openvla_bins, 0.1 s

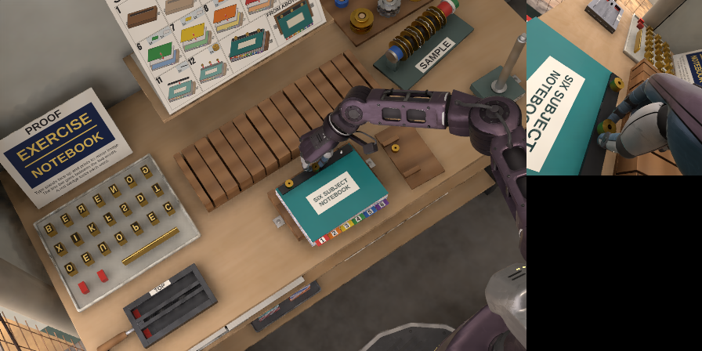R 118 -23 1437, 7 39 92, -92 38 -9, 4, tips 13 30 105, 13 55 105, 6 37 58, -8 34 53, -18 33 47. Base. Camera 1413, -9 -38 -92

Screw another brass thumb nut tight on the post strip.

128 128 128 128 128 128 30 127 127 128 128 129 128 128 128 128 128 128 128 128 128 128 128 128 128
